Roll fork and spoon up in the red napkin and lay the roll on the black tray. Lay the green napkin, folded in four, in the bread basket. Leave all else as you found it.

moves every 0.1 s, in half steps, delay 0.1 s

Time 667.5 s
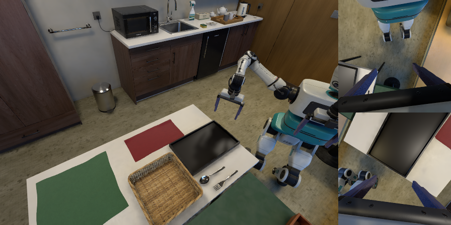C543 R599686446500600500416500554128e636618511 L685663378500600500584500446128e755607353

hold
R500494500 L500494500
R500480500e500482500 L500480500e500482500
R500464500e500464500 L500464500e500464500
R500454500e500456500 L500454500e500456500
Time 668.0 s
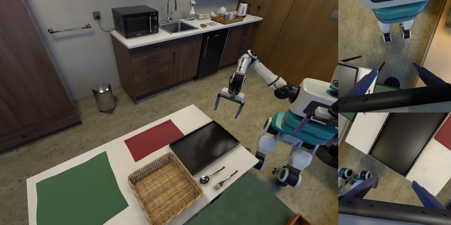C543 R599682446500600500416500554128e636616511 L685659378500600500584500446128e755606353

R500452500e500456500 L500452500e499456502
R500454500e500456500 L500454500e499456502
R500462500e500458500 L500462500e500458500
R500474500e498464501 L500474500e501466496
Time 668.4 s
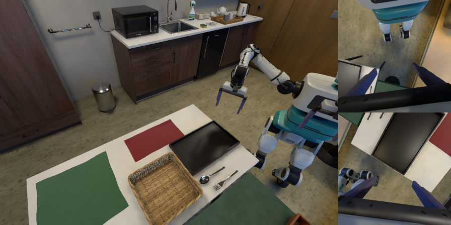C543 R599672446500600500416500554128e636606511 L685649378500600500584500446128e755596353

hold
hold
hold
hold
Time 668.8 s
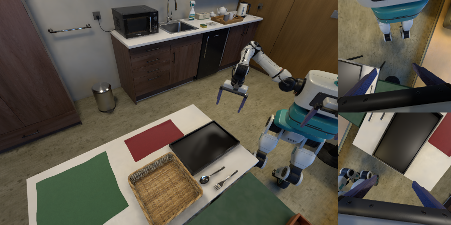C543 R599670445500600500416500554128e636602511 L685647378500600500584500446128e755592352

hold
B501500498
B506500491
B513500479
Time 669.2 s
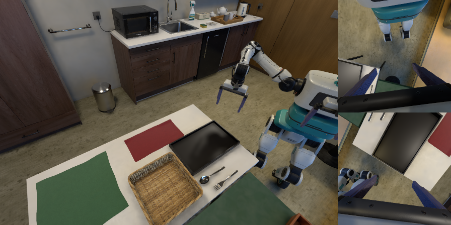C543 R598670447500600500416500555128e636602511 L684647378500600500583500445128e753592352

B522499465
R500502502 B529499453
B536498443
L498500502 B540498435
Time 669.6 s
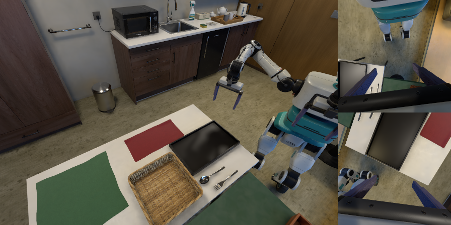C543 R593670456500600500423500564128e638602515 L671647377500600500577500436128e740591345

R498500500 B543497430
B544497428
R500500502 B544497428
B543497431
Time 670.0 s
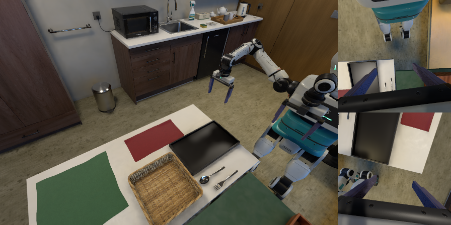C543 R587670474500600500439500579128e643602522 L645647381500600500561500421128e707591334

B540498436
R500500500 B534498444
L502500500 B528498454
B521499466
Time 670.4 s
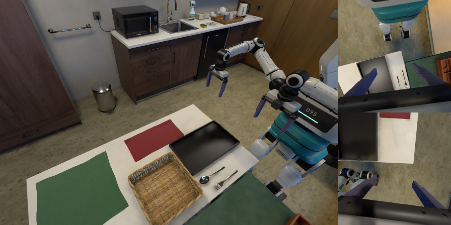C543 R584670492500600500456500590128e650602528 L622647389500600500543500410128e669592331

R499500498 B513500478
hold
L502498499
hold
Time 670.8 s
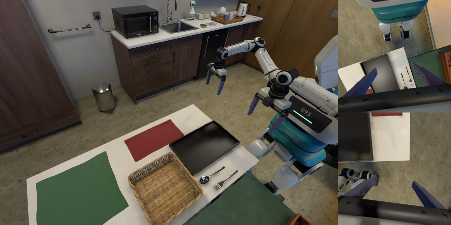C543 R584670495500600500460500592128e651602529 L619647391500600500540500408128e663592331

L499500498
hold
hold
hold
L494508494500498500496
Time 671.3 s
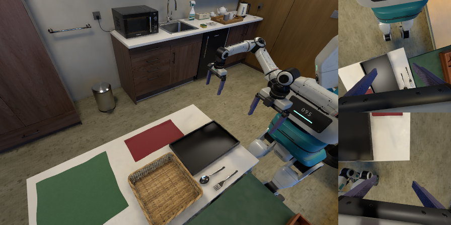C543 R584670495500600500460500592128e651602529 L619647391500600500540500408128e663592331

L486518484500496500484
L474534466500494500500
L463550451500492500469
L453562440500490500500
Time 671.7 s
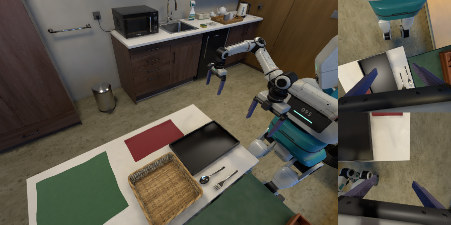C543 R584670495500600500460500592128e651602529 L615651387500600500543500410116e662594328

L449568435500490500485
L446570434500488500500
L446570434500488500487
L449570435501490502500e492534482
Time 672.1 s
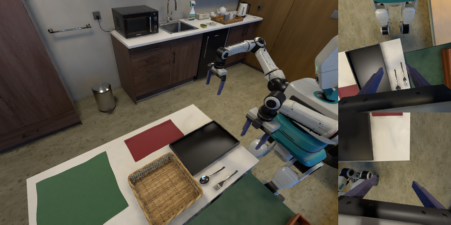C543 R584670495500600500460500592128e651602529 L604666372501600500550500413082e659603322

L449570437501490502490e491536486
L453570440498492501500
L456572443498496501493
L460570450
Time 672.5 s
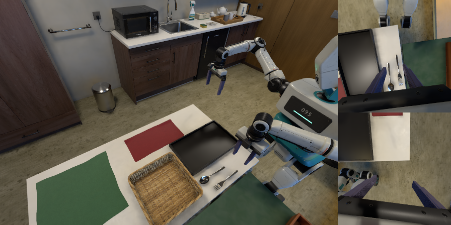C543 R584670495500600500460500592128e651602529 L592684357501600500556499417052e656615319

L466562456
L475544470
L486526484499498503500
L493512492
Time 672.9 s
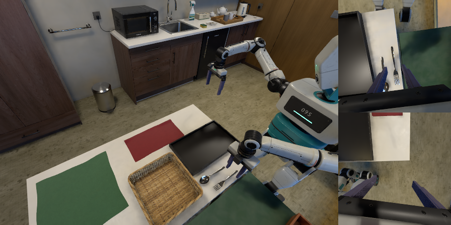C543 R584670495500600500460500592128e651602529 L586695349501600500556500417052e654621319

hold
hold
hold
hold
L497508499500500500493
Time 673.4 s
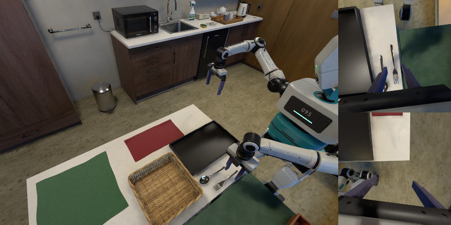C543 R584670495500600500460500592128e651602529 L585697348500600500557500418052e654622319

L494518500500502500481
L489536499
L485548499500502500478
L489546499
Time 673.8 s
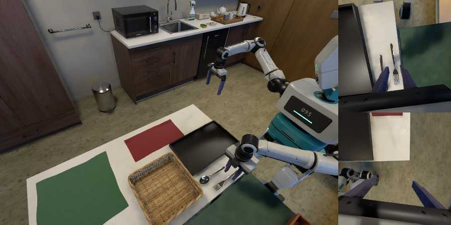C543 R584670495500600500460500592128e651602529 L583701348500600500557500418032e653625320

L496540499500500500497
L497536499
L500534500
L500528500
